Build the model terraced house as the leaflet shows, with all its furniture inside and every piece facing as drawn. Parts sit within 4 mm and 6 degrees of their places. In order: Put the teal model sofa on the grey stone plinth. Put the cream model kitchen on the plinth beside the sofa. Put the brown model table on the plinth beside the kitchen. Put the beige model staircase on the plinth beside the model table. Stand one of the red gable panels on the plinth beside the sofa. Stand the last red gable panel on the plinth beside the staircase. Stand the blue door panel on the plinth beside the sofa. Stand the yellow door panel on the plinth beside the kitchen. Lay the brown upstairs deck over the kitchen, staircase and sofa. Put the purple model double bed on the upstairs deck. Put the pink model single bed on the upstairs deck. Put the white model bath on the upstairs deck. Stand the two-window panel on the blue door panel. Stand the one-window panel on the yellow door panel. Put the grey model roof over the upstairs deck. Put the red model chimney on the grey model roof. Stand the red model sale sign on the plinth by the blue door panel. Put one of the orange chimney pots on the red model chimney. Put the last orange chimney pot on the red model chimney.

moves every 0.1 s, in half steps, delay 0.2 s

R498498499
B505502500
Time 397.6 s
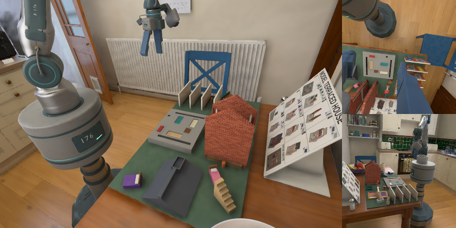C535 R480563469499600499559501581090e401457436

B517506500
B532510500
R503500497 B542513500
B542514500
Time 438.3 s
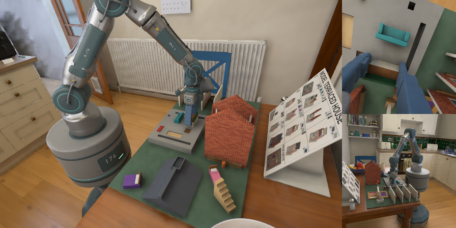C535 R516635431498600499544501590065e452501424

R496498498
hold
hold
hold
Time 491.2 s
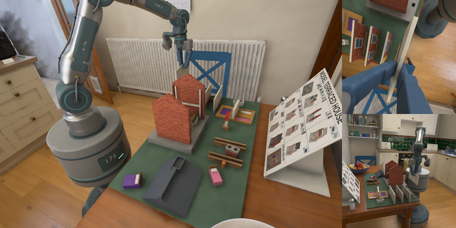C535 R508590490501600499410501544007e432492443

R471426428
R469438418
R465454410
R463470407
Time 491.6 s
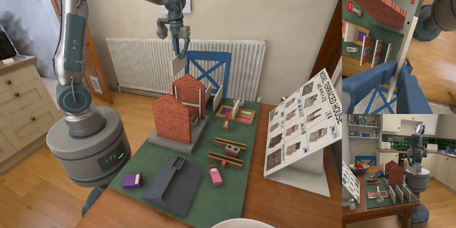C535 R503574476501600499410501544007e421485433

R461484402
R460492399
R460496399
R462498402
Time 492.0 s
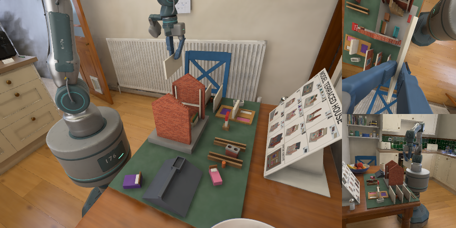C535 R495570455501600500410501544007e409481423

R465498410
R468500420
R473502433
R478508446
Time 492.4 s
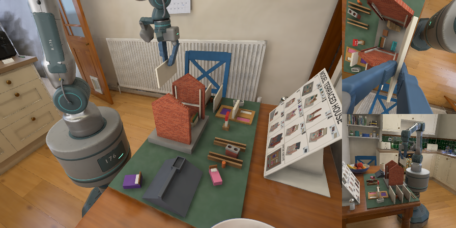C535 R489570436500600500410501544007e399479418

R486516468
R493520486
R498514495
R498508499
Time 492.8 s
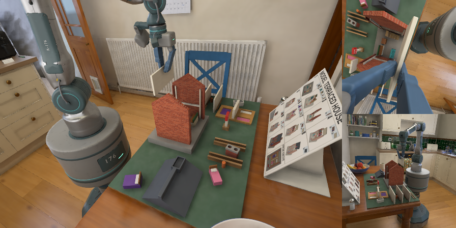C535 R486573429500600499410501544007e396479417

hold
hold
R496498498
hold
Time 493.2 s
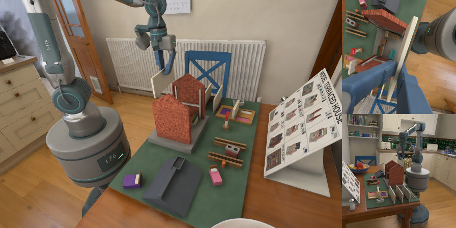C535 R486575428500600499410501544007e397479417

hold
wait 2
R497500501500502500500
R497502501501502503500
R497506501
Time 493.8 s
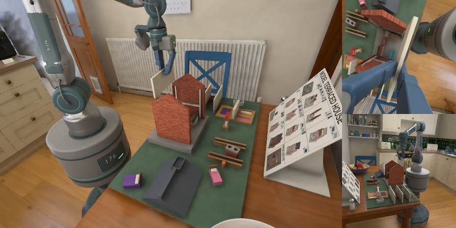C535 R486575428500600499411501545007e397479417

R498506499
R497506501
R497506501
R498508499
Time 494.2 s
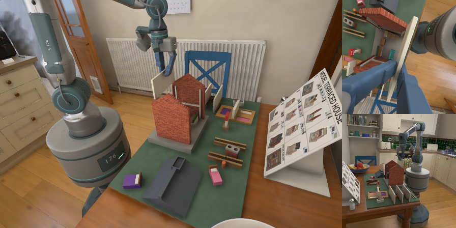C535 R486577429499600499411499545007e398479417

R496508498
hold
hold
hold
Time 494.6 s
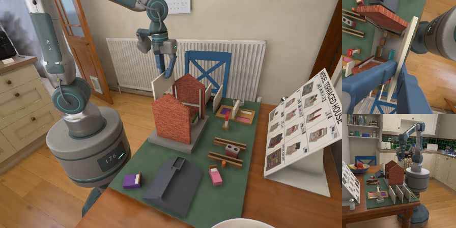C535 R486579428499600499411499545007e399479417

R498502499
R498506499
R498514499
R497520501
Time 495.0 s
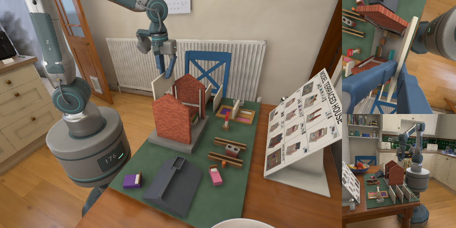C535 R486579428499600499411499545007e400479417

R497532501
R498542499
R496554498
R496560498
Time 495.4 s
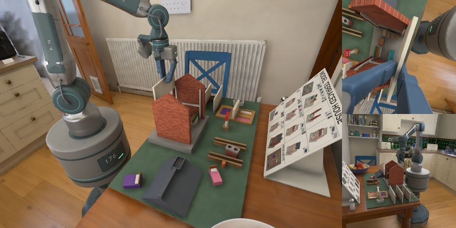C535 R486587429499600499411499545007e403480418

R496564500
R497564501
R498564499
R498562499
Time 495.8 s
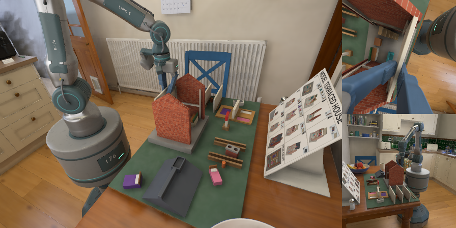C535 R486601429499600499411499545007e410481419

R498560499
R497560501
R498552499
R496542498
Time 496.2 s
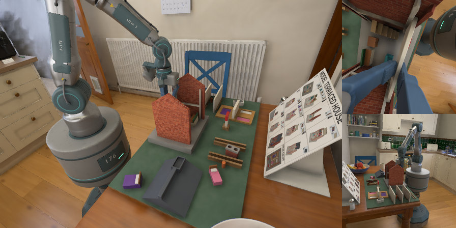C535 R486614429499600499411499545007e419483420

R496528498
R498520499
R497512501
R497506501
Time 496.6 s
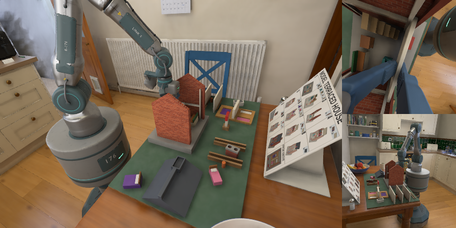C535 R486622428499600499411499545007e425485421

R498504499
R498502499
hold
hold
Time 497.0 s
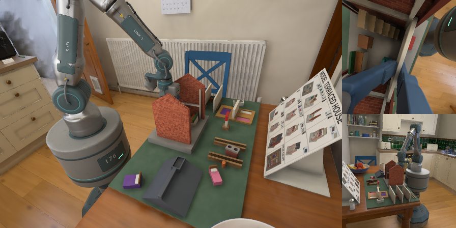C535 R486623429499600499411499545007e426486421

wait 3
R498500499500500500514
R498500499500500500509
hold
R498498499
hold
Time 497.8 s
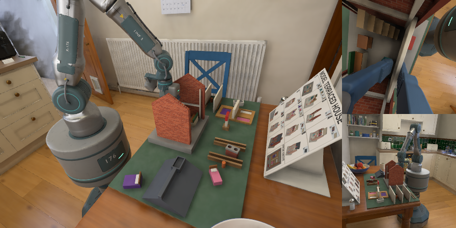C535 R486624429499600500411499545021e427486421

hold
R497492501
R496480500
R496464500
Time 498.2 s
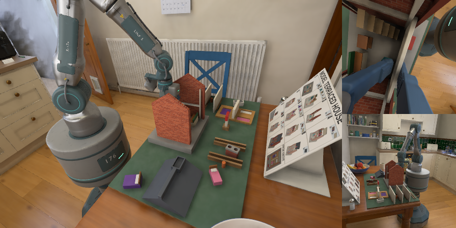C535 R486623429499600499411499545016e426486421

R496448500
R485442504
R463444510
R441460529
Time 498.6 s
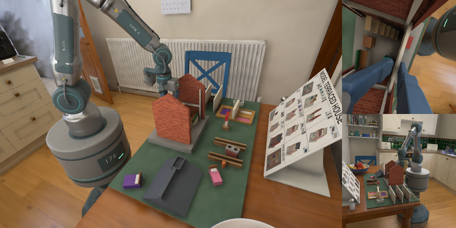C535 R485614429499600500411499545016e418483420

R428480553
R441494579500500500508
R468498597
R500500607
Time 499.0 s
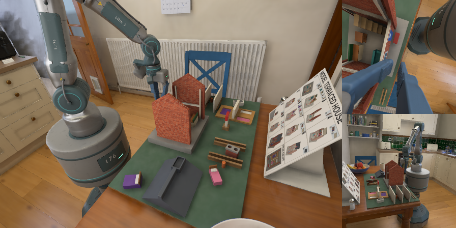C535 R472609439500600499411500545016e405480421

R525500605
R545500601
R560498592
R572498584501498498500
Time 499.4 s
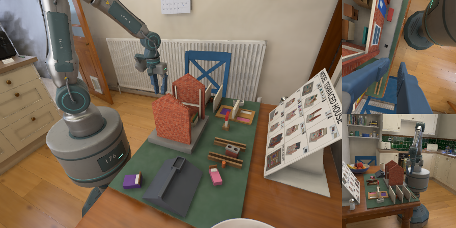C535 R476609461499600498411500545024e413482428

R580500575
R586500567
R593498557
R597500548
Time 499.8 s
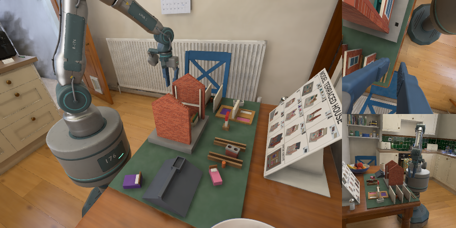C535 R493609477500600498410501544024e427489439

R600502540
R595508533
R585514525
R567522517
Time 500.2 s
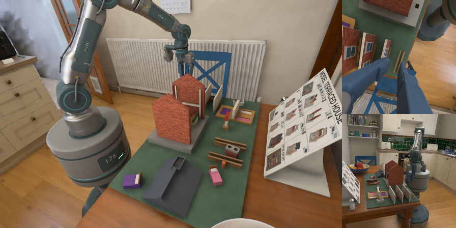C535 R513610487499600498410500544024e442499446

R549530509
R527532503
R508526501
R499516502
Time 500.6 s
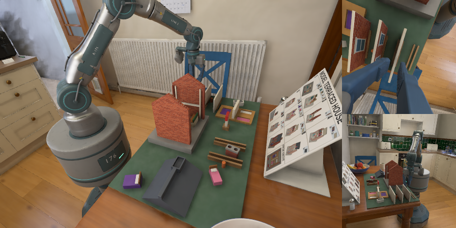C535 R525616489499600498410500544024e451507450

R497508501
R498504499
hold
hold
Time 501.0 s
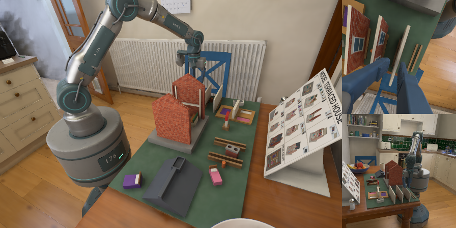C535 R525619489500600498410501544024e452508450

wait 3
R498502499
R497510501
R497524501
R498532499
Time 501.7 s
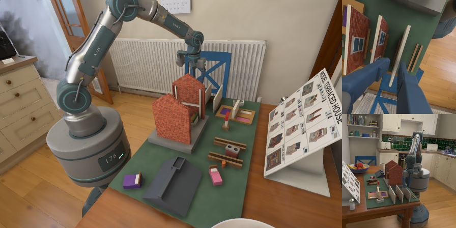C535 R525620489500600498410501544024e452508451

R499538497
R499536497
R498528499
R498514499
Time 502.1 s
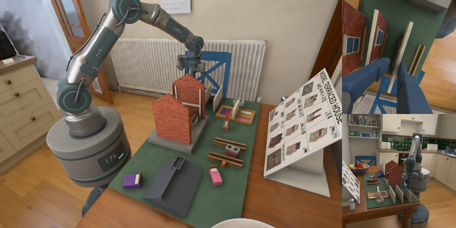C535 R525628489500600498410501544024e455512452

R498504499
hold
R498498499501500498476
hold
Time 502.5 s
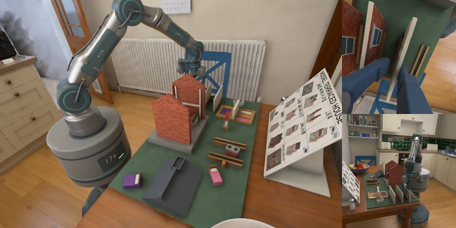C535 R525631489500600498410501544024e456513452

R498496499500500500500
R497496501
hold
hold
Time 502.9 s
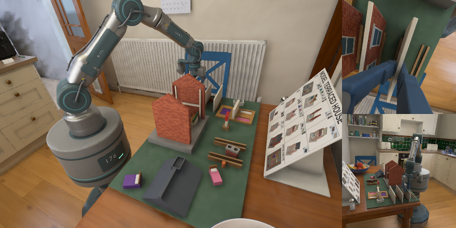C535 R526631489500600499410501544007e456513452

hold
hold
R498486499
R498470499500502500500
R496444498500510500500
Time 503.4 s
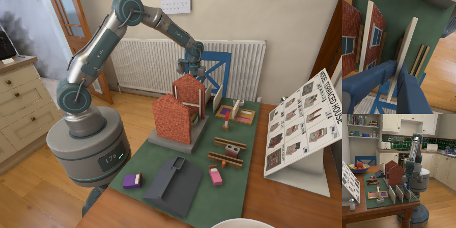C535 R525630489500600499410501544007e456512452

R496424498500522500500
R497408497500540500500
R496402494500554500500
R496400489500562500500
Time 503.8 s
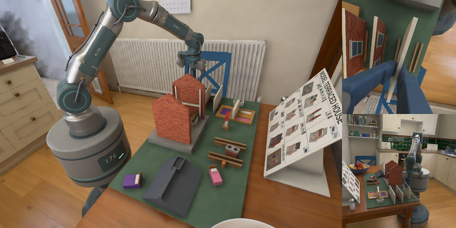C535 R525616489500600499419501559007e451507450

R495400487500566500500
R497402483500566500500
R495404478500566500500
R494406473500566500500
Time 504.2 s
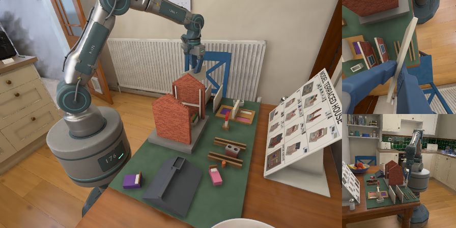C535 R525596486500600499455501589007e445500445

R493408466500566500500
R491412457499566502500
R490418449499568502500
R490426439500568500500
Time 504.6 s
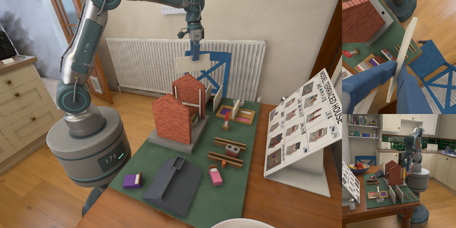C535 R524577479499600499503501600007e440495440

R488434429500566500500
R486446419500566500500
R485460415500566500500
R485474410500566500500
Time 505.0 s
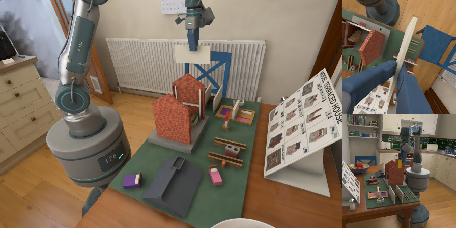C535 R523563465499600500550500586007e434490432

R485484406497566501500
R486492404497566501500
R486496404497566501500
R486496404498566499500
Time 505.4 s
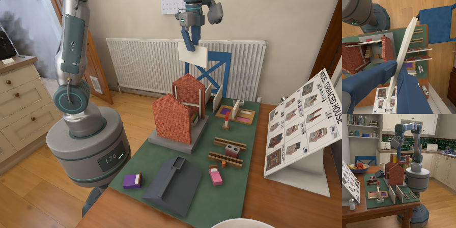C535 R520560445499600500585501552007e428487425

R486498404498566499500
R483500405500566500500
R485506406499566502500
R486518413497564501500
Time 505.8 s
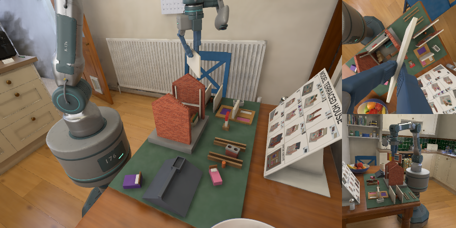C535 R518560425499600501600501505007e424485418

R488532424497558501500
R489542447498544499500
R492546468498530499500
R496540485498518499500
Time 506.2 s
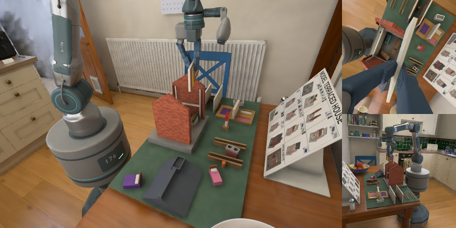C535 R516567409499600501593501464007e423485414

R498530495500510500500
R498518499
R497508501
R496502500
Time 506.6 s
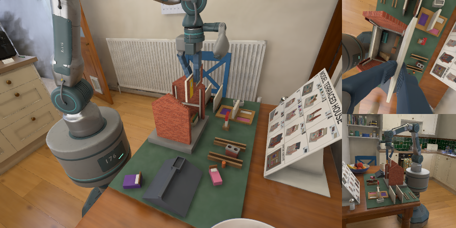C535 R516574407499600501589501455007e425485414

hold
hold
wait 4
R498500499498500499500
R497504501498502499500
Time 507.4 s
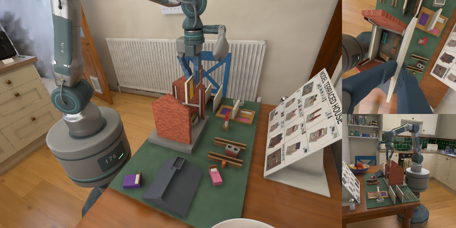C535 R516575407499600501590501456007e425485414

R497506501
R497506501
R498506499
R496506498
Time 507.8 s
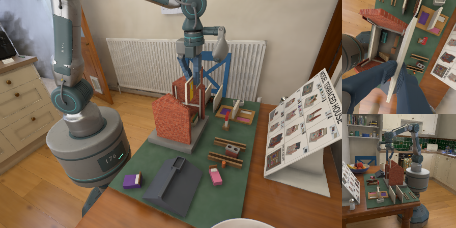C535 R516576407499600500589501455007e425485414

R496506498
R496506500
hold
R497500501
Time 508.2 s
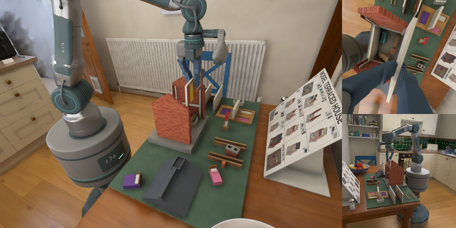C535 R516578407499600500589501455007e425485414

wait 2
R498500499
R498504499
R498514499
R496522500
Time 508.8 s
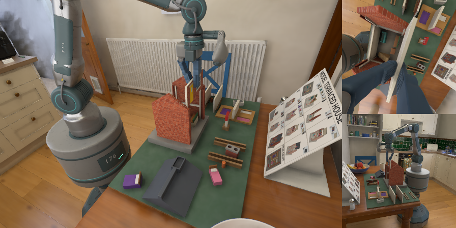C535 R516579407499600500589501455007e426486414

R496532500
R498542499
R498552499
R498560499
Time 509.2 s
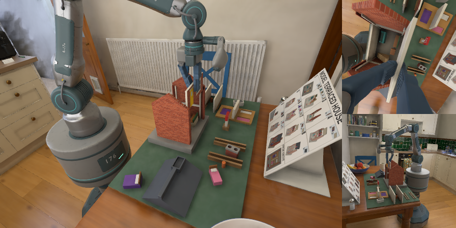C535 R516585407499600500589501455007e428487413

R496564500
R497562501
R497562501
R496564498
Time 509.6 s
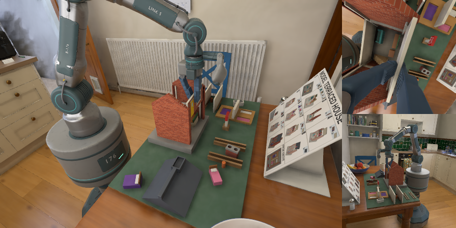C535 R516599407499600500589501455007e434489413

R496562498
R496558498
R498550499
R497542501
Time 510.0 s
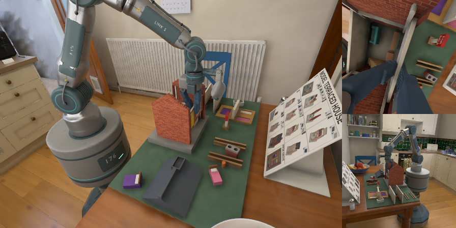C535 R516613407499600500589501455007e440492413

R497530501
R497520501
R498512499
R498506499
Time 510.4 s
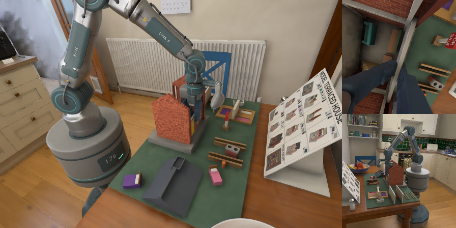C535 R516622407499600500589501455007e444495412

R496502498
R496502498
hold
hold
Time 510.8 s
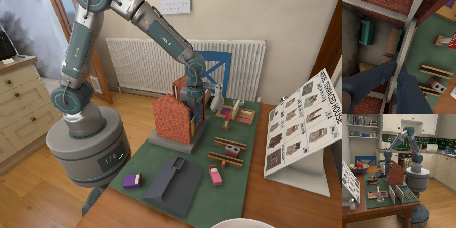C535 R516623407499600500589501455007e445495412

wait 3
R497498501500500500514
R497498501500500500509
hold
R498498499
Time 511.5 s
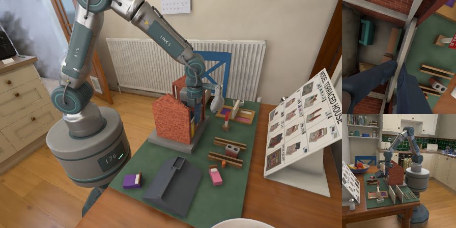C535 R516624407499600500589501455020e445495412

hold
hold
R498492499
R498482499
